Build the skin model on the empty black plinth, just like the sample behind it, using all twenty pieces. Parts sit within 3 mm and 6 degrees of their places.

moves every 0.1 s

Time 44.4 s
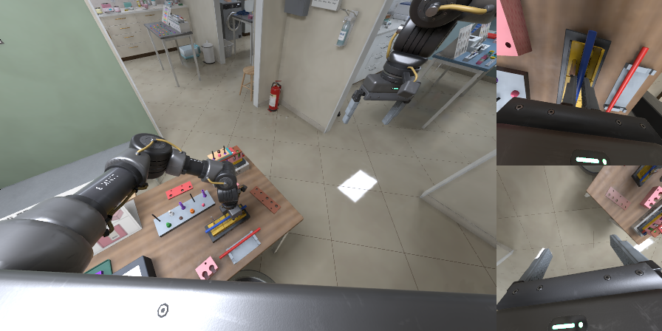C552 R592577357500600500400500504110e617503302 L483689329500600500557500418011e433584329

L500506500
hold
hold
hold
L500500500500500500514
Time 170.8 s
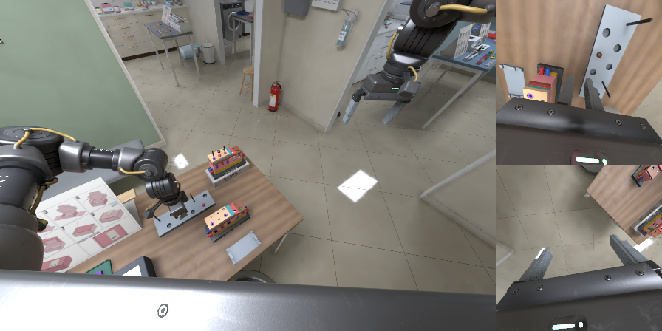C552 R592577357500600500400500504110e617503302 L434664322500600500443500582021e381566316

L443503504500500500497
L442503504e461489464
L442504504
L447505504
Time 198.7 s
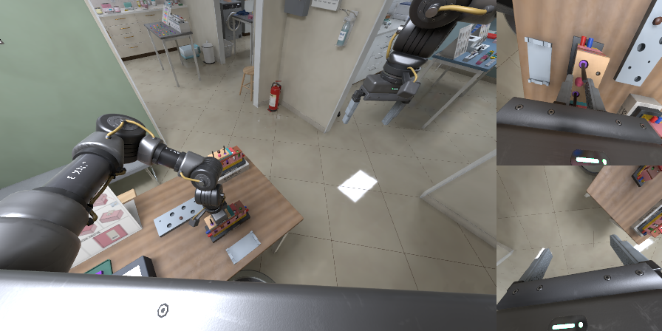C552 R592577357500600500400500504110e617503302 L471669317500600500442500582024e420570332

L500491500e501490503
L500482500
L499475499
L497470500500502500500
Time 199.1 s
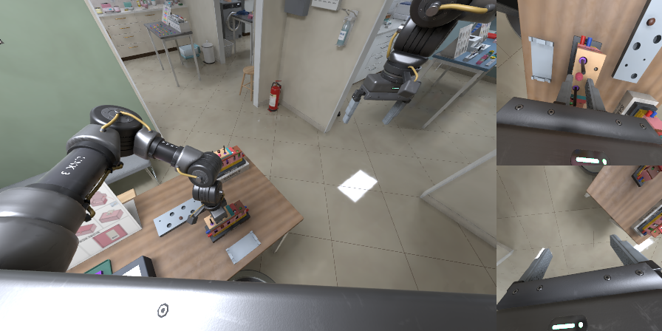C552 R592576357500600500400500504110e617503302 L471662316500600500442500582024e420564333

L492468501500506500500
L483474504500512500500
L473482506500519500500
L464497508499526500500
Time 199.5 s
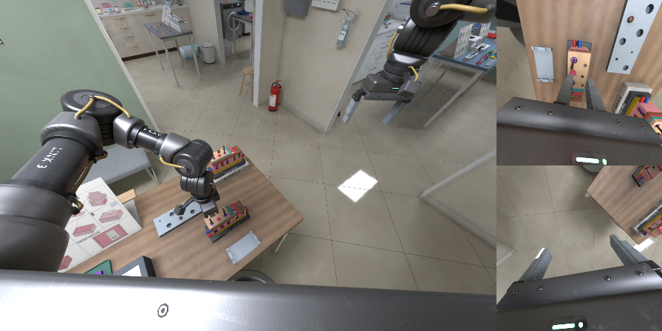C552 R592577357500600500400500504110e617503302 L464651318500600500457500590024e412555333

L458511509499530500503e458500486
L455524509500532500500e458508483
L457532510501532500500
L458536509501531500500
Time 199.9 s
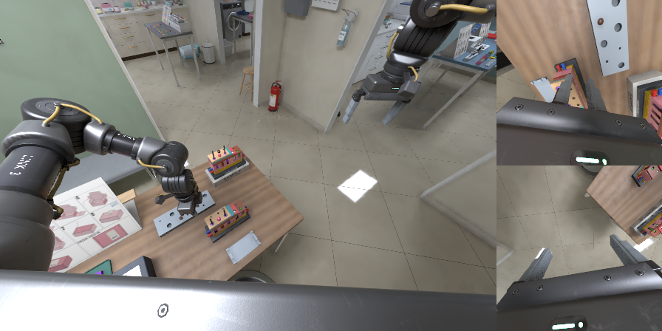C552 R592577357500600500400500504110e617503302 L447660322500600500500500600027e395558326

L458538509500531500500
L458538509500531500500
L459538509501530500500e474524477
L464535508501527500500
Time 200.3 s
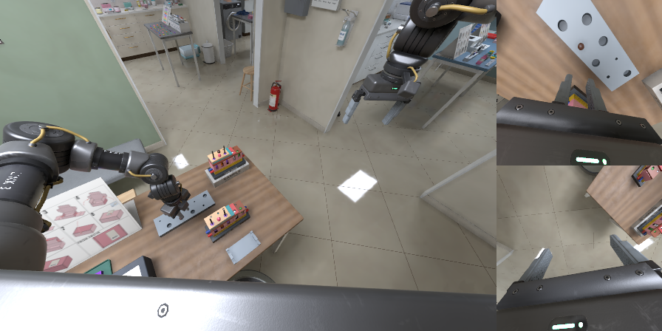C552 R592577357500600500400500504110e617503302 L429676326500600500543500590027e383567317

L470532506501522500500e486519484
L480524504501515500500e491518487
L488516502500509500500e495514491
L496508502500504500500
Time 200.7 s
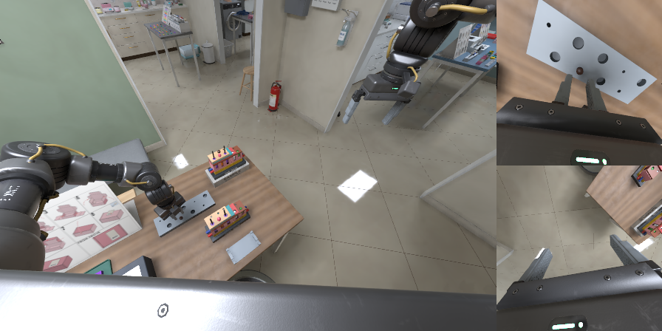C552 R592577357500600500400500504110e618503302 L420687328500600500563500577027e379574312

L499504501
hold
hold
hold
L500505499
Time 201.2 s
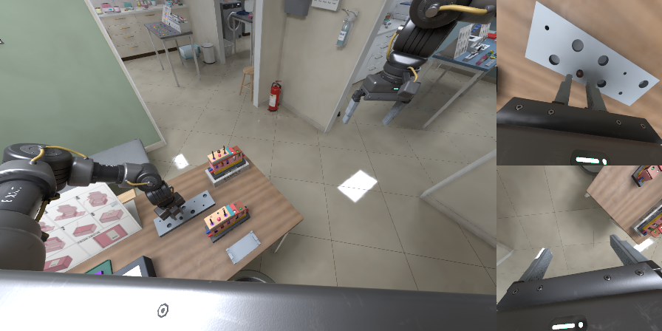C552 R592577357500600500400500504110e617503302 L420688328500600500564500577027e379575312

L500511500
L501517500
L501520500
L500516499
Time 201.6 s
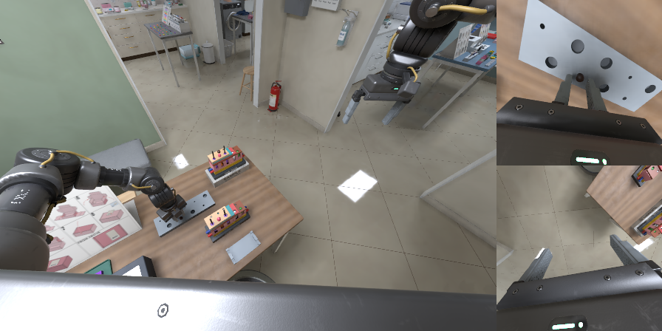C552 R592577357500600500400500504110e617503302 L420695328500600500564500577027e381579312

L500510500
L500504500
hold
L500500500
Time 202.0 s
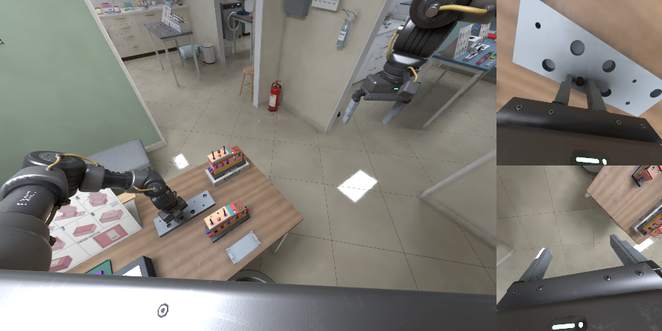C552 R592577357500600500400500504110e617503302 L420697328500600500564500577027e382581311

L500500500500500500473
hold
hold
hold
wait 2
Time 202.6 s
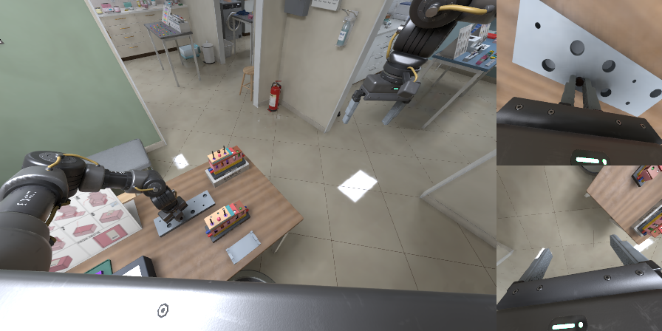C552 R592577357500600500400500504110e617503302 L420697328500600500564500577014e382581311

L500497500
L500493500
L500486500
L501481500
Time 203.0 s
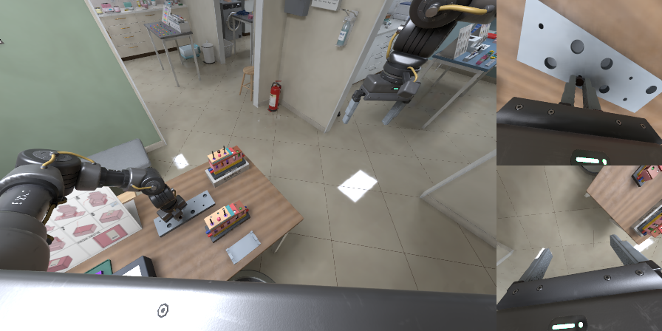C552 R592577357500600500400500504110e617503302 L420693328500600500564500577014e381579311

L506476499
L514472499
L525470498e509484513
L535469497e516484518
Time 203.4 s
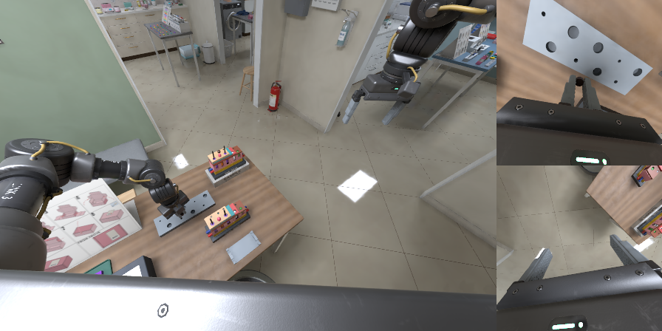C552 R592577357500600500400500504110e618503302 L428681327500600500564500577014e381573314

L542469496e525486522
L546469496
L549469496
L550470495
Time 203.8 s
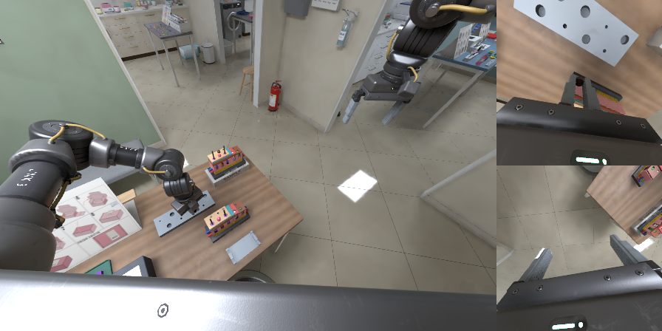C552 R592577357500600500400500504110e617503302 L447668326500600500564500577014e392567323

L550475496
L548483495
L543492496e542498515
L533500497e534501510
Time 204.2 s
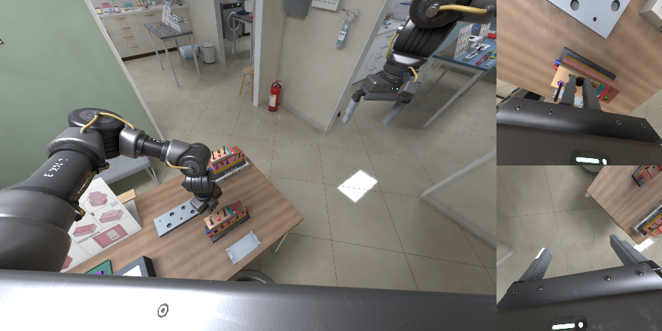C552 R592577357500600500400500504110e617503302 L464662324500600500564500577014e410565331

L520506498
L509508499
L503507499
hold
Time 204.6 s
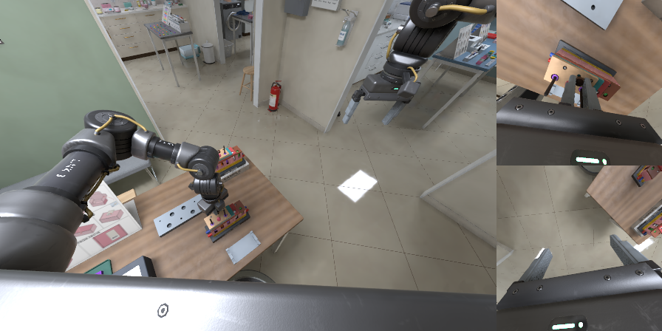C552 R592577357500600500400500504110e617503302 L470665323500600500564500577014e417567332

L500501500
hold
hold
hold
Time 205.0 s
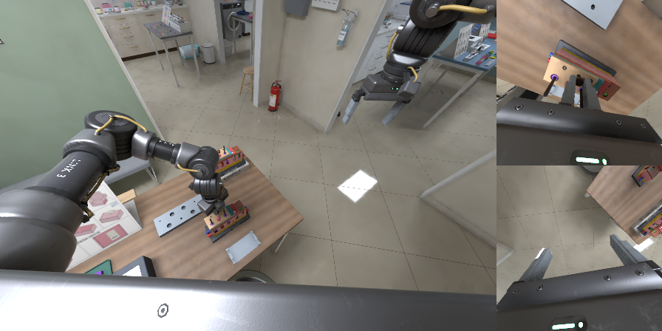C552 R592577357500600500400500504110e617503302 L470665324500600500564500577014e417567332

hold
L499501500
L500502499
L500504499
L500506499
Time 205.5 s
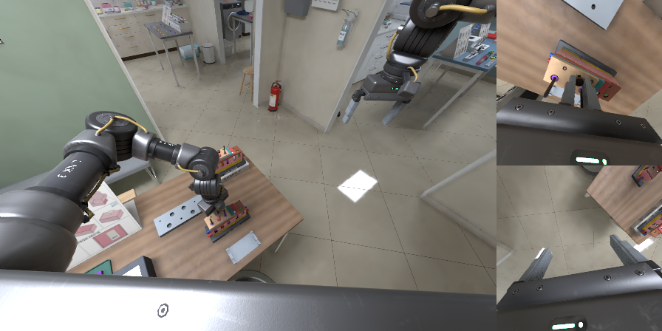C552 R592577357500600500400500504110e617503302 L470666323500600500564500577014e417568332

L500507500
L500507500
L500506500
L500504500
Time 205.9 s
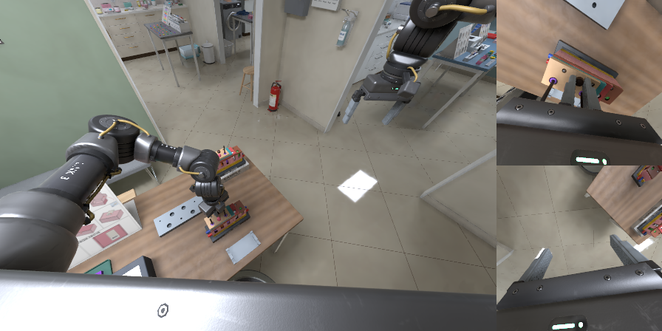C552 R592577357500600500400500504110e617503302 L470669323500600500564500577014e417570331

hold
hold
L500500500500500500514
L500500500500500500509
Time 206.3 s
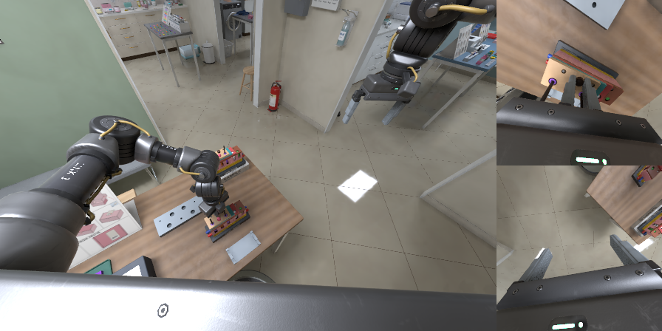C552 R592577357500600500400500504110e617503302 L470669323500600500564500577015e417571331

hold
hold
hold
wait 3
L499496499
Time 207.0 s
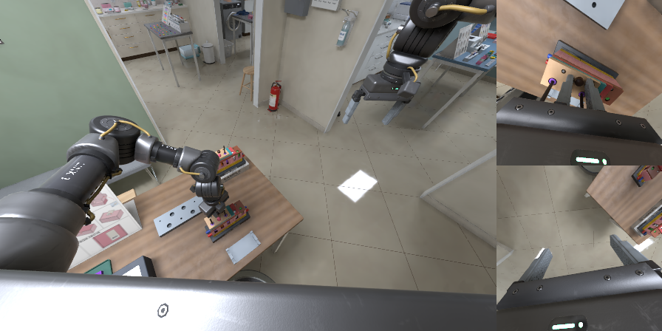C552 R592577357500600500400500504110e617503302 L470669324500600500564500577023e417571331

L499492499
L500484500
L500477501
L500471500
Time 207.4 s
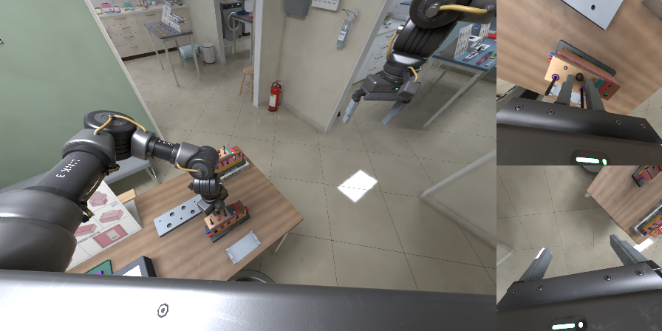C552 R592577357500600500400500504110e617503302 L470663323500600500564500577023e416566332

L497468499500500500512
L490471498
L480475497500500500534e480478497
L467482496e467481492
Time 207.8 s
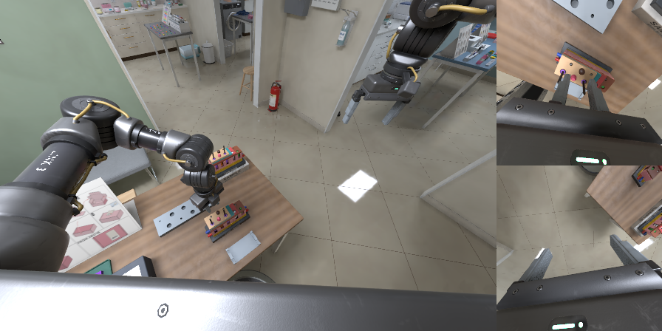C552 R592577357500600500400500504110e617503302 L465651323500600500564500577040e411557332

L457487494499500500535e458485486
L451490493
L449492493500500500511
L452493493
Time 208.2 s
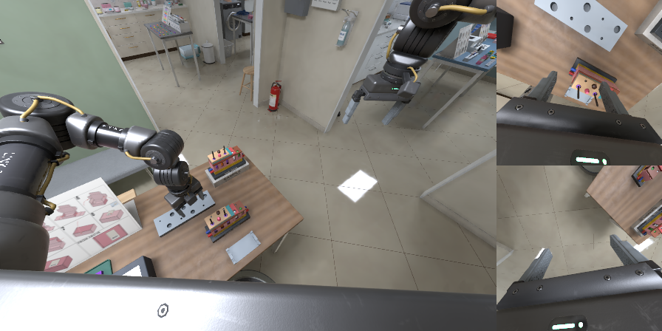C552 R592577357500600500400500504110e617503302 L446646320500600500564500577080e391552324

L460494494
L472496496
L484498497
L493499499
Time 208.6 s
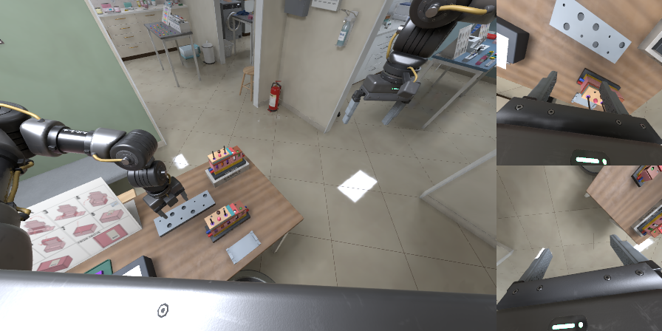C552 R592577357500600500400500504110e618503303 L434645318500600500564500577080e379551316

L497499500
hold
hold
hold
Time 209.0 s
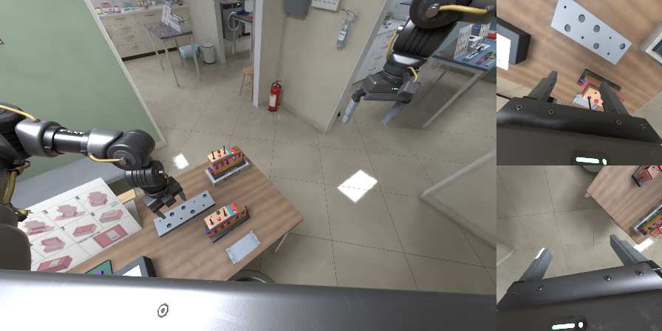C552 R592577357500600500400500504110e617503302 L432644318500600500564500577080e377551315

hold
hold
hold
hold
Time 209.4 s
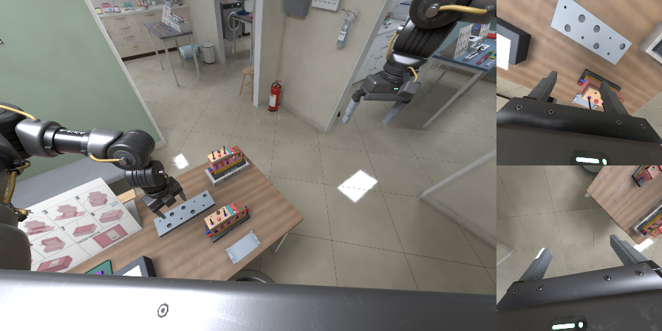C552 R592577357500600500400500504110e617503302 L432644318500600500564500577080e378551315

hold
hold
hold
hold
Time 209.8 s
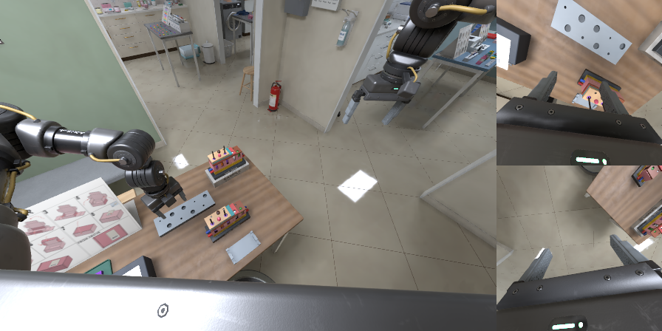C552 R592577357500600500400500504110e617503302 L433644318500600500564500577080e378551315

done
